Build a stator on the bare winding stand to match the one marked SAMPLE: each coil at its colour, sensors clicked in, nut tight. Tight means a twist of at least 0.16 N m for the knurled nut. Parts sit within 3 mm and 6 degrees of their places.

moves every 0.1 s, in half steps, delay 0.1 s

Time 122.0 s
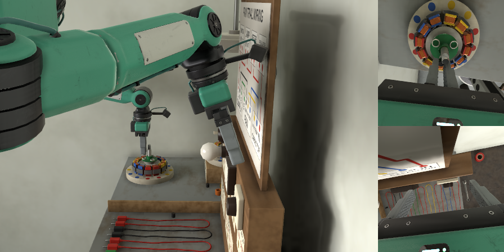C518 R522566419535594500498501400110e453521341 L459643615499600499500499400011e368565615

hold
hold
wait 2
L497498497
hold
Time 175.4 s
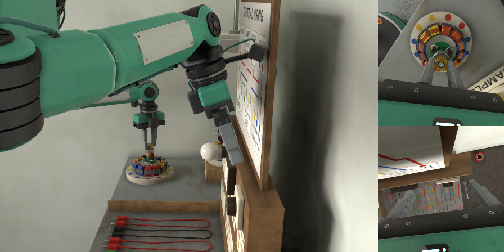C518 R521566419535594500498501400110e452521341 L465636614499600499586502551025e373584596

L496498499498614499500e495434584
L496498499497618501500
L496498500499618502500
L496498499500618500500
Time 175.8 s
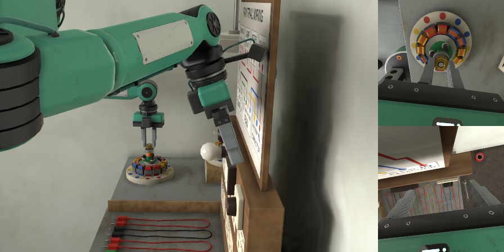C518 R521566419535594500498501400110e452521341 L465636614499600499597501475025e372571611

L498498499500618500500
L498498499500618500500
L498498499500618500500
L498498499500618500500
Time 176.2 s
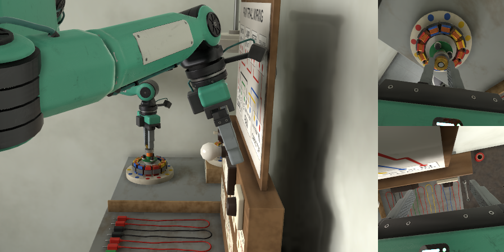C518 R521566419535594500498501400110e452521341 L464636615499600500540500409025e375556625

L498498499500616500500
L498498499500618500500
L498498499500616500500
L498498499500616500500
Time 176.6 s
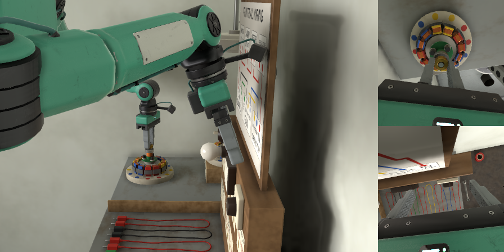C518 R521566419535594500498501400110e453521341 L465636615499600500453500412025e382542635

L498498499500616500500
L498498499500618500500
L499498497500618500500e524476509
L499498497500616500500
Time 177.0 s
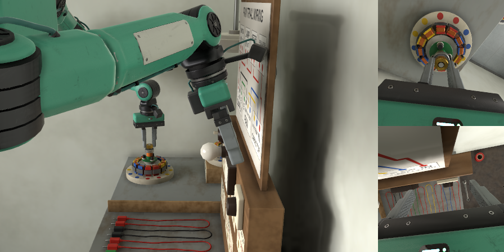C518 R521566419535594500498501400110e452521341 L465636615500600500402500481025e390531640

L497498497500616500500
L497498497500616500500
L497498497500618500500
L496498499500610500500
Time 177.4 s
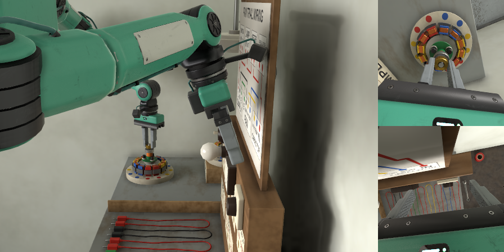C518 R521566419535594500498501400110e452521341 L466636615500600501424500565025e394526642

L496498499500568500500
hold
hold
hold
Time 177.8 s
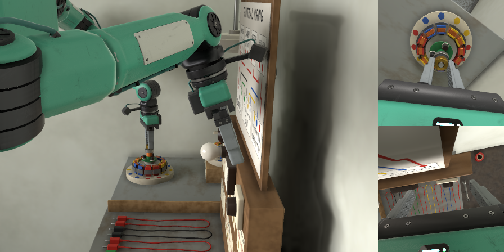C518 R521566419535594500498501400110e452521340 L466636615500600501467500594025e396523642

L496498499500500500510
L496498499500500500509
hold
hold
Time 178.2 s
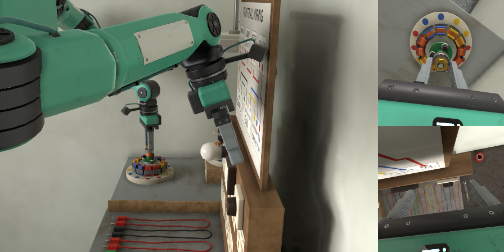C518 R521566419535594500498501400110e452521341 L465636615500600500468500595034e396523642

L498498499500472500500
L498498499500424500500e489518496
L498498499502392501500
L496498499502384501500
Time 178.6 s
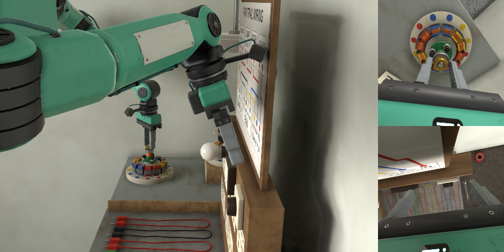C518 R521566419535594500498501400110e452521341 L465636615500600500435500576034e395525642

L498496499500384500500
L498498499500384500500e478532489
L496498499500384500500
L496498499503382499500
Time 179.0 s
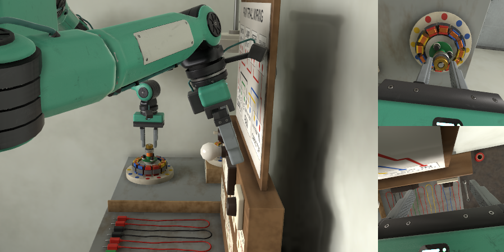C518 R521566419535594500498501400110e452521341 L465636615499600500400499497034e391529640

L496498499502382501500e470544482
L497498497500384500500
L497498497500384500500
L498498499502384501500
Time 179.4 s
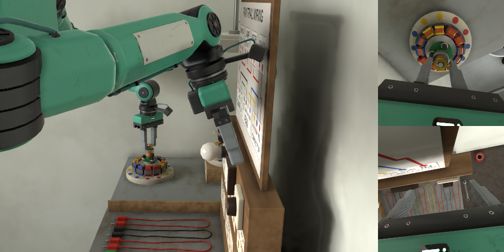C518 R521566419535594500498501400110e452521341 L465636615499600500441500420034e385538637

L498498499502382501500e468566462
L499498497501382498500
L499500497501384498500
L499498497502384501500
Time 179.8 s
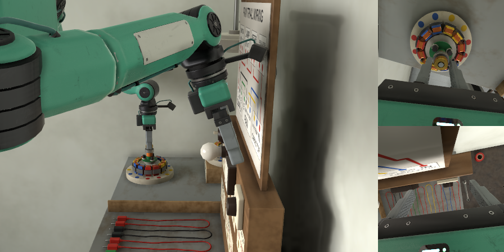C518 R521566419535594500498501400110e452521341 L464636615499600500526500403034e377551629

L499498497500384500500
L501498498500384500500
L498500499502382501500
L500498500502384501500
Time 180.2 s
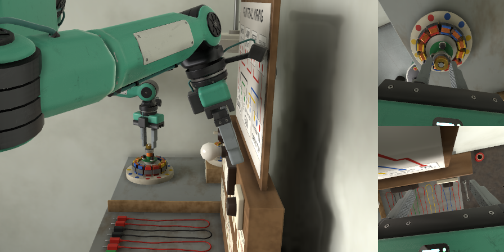C518 R521566419535594500498501400110e452521341 L465636614499600499592501460034e372566617

L498498499501384498500
L498498499503384499500
L499500497502410501466
L501500498500458500500
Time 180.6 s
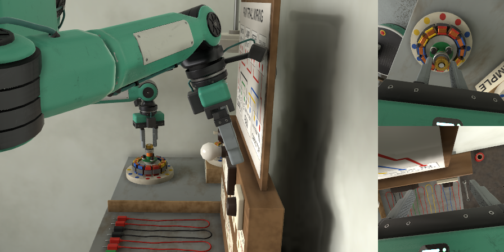C518 R521566419535594500498501400110e452521341 L464636614499600499590501544034e372581600

L498500499500490500500e503500499
hold
L496500499500528500500
L496500499500576500500
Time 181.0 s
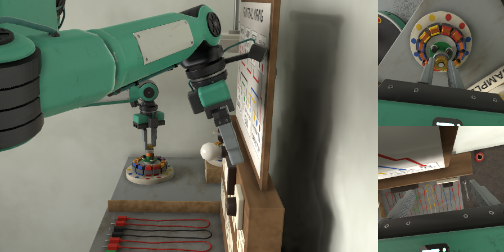C518 R521566419535594500498501400110e452521341 L465636614499600499586501551025e373583597

L496500499500608500500
L496500499500618500500
L496500499499618502500
L496500499499618502500
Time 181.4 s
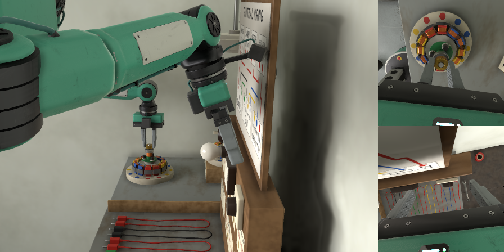C518 R521566419535594500498501400110e452521341 L465636614499600500597500475025e372572610

L496500499500618500500
L496498499500618500500
L498498499500618500500
L498500499500618500500
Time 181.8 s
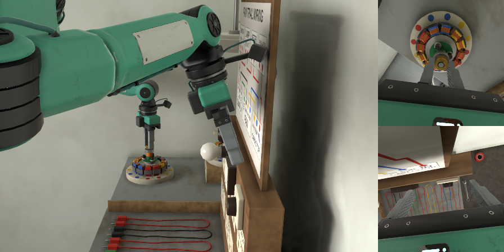C518 R521566419535594500498501400110e452521341 L464636615499600500540500409025e375557624

L498500499500616500500
L498498499500616500500
L498498499502618501500
L498498499502618501500
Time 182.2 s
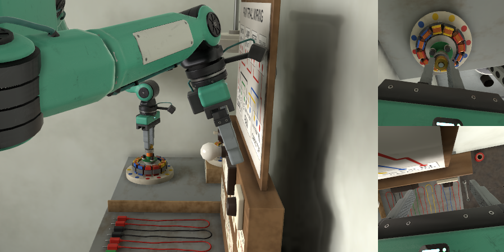C518 R521566419535594500498501400110e452521341 L465636615500600500453500412025e382543634

L498498499500616500500
L498498499500616500500
L498498499500618500500
L499498497500618500500
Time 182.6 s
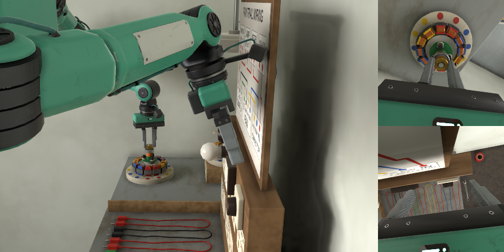C518 R521566419535594500498501400110e452521341 L465636615500600501402500481025e389532640

L499498497500618500500
L497498497500616500500
L497498497500616500500e510494502
L496498499500616500500
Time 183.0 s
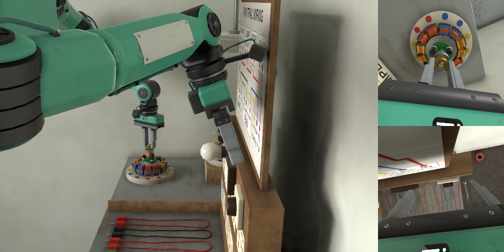C518 R521566419535594500498501400110e452521341 L466636615500600501424499565025e395526642

L496498499500590500500
L496498499500542500500
L496498499500510500500
hold
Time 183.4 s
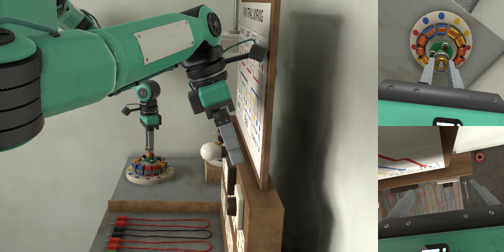C518 R521566419535594500498501400110e452521340 L466636615500600501467500594025e396524642

hold
L496498499500500500510
L496498499500498500509
hold
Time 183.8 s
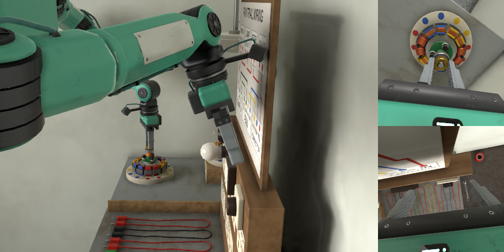C518 R521566419535594500498501400110e452521340 L465636615500600501468499595035e396524642

L498498499500500500500
L500498500500474500500
L500498500500424500500
L498498499500392500500
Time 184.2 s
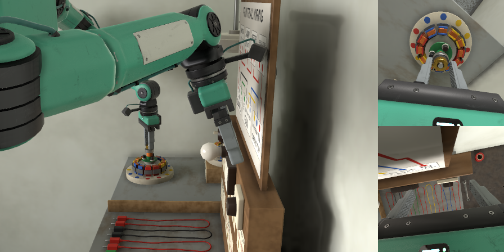C518 R521566419535594500498501400110e452521341 L466636615500600500452500588034e396524642

L496498499502384501500e483524494
L496496499502384501500
L496498499500384500500
L496498499500382500500e476532489
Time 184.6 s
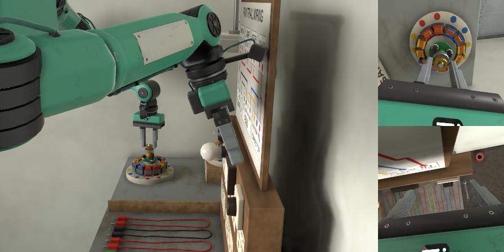C518 R521566419535594500498501400110e452521341 L465636615499600501402499519034e393528641

L496498499502384501500
L496498499502384501500
L496498499500384500500e469548480
L497498497500384500500
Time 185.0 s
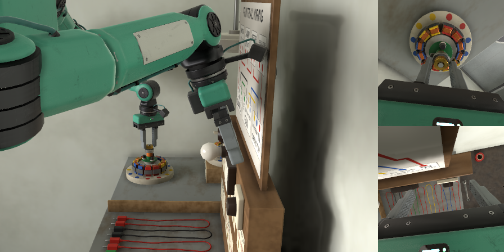C518 R521566419535594500498501400110e452521341 L465636615499600500424499435034e387534638

L497498497502382501500
L499498497503384499500
L499500497503382499500
L499498497500382500500
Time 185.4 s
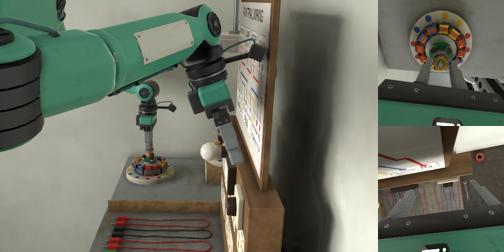C518 R521566419535594500498501400110e452521341 L464636615499600500504500400034e380546632

L499498497500384500500
L499498497500384500500
L501498498502382501500
L500500500502382501500
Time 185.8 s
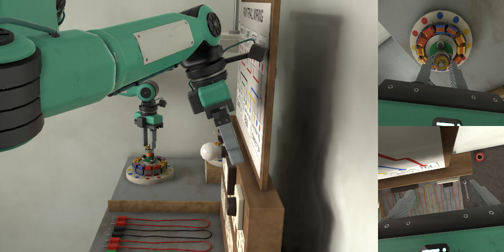C518 R521566419535594500498501400110e452521341 L464636614499600499581500441034e374560622

L500500500503384499500
L498498499503384499500
L499498497500384500500
L498500499500410500466
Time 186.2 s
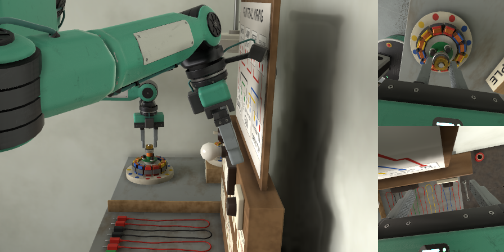C518 R521566419535594500498501400110e452521341 L464636614499600499597501526034e372575607

L498500499502458501500
hold
hold
L496498499500528500500
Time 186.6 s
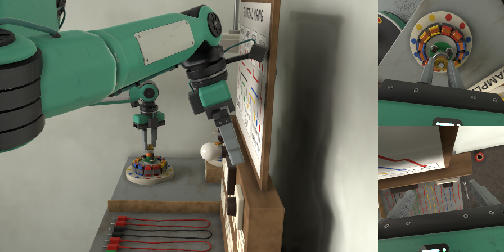C518 R522566419535594500498501400110e452521341 L465636614499600499584502554026e373582598

L496498499500576500500
L496498499500608500500
L496498499500618500500
L496498499500620500500
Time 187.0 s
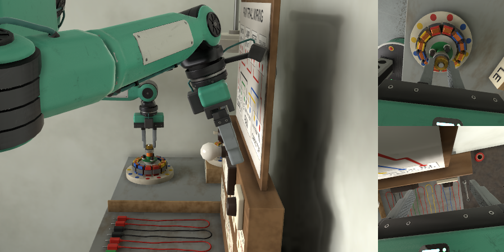C518 R521566419535594500498501400110e452521341 L465636614499600500600501498026e372575607

L496498499500618500500
L496498499499618502500
L496498499499618502500
L496498499500616500500
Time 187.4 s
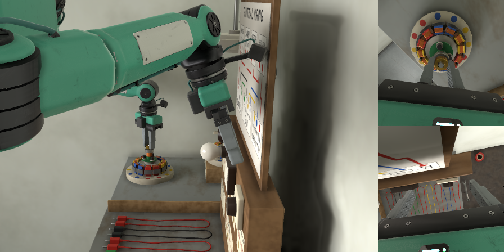C518 R521566419535594500498501400110e452521341 L464636614499600500559500420026e374560622

L498498499500616500500
L498498499499616502500
L498498499500616500500
L498498499500618500500
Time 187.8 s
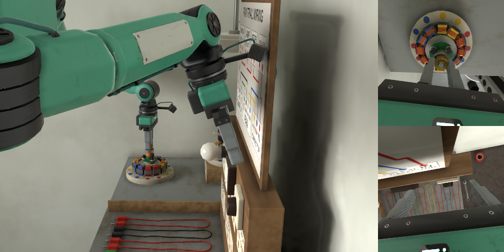C518 R521566419535594500498501400110e452521341 L465636615499600500475500403026e380546633

L498498499500618500500
L498498499500616500500
L498498499500616500500
L498498499500616500500
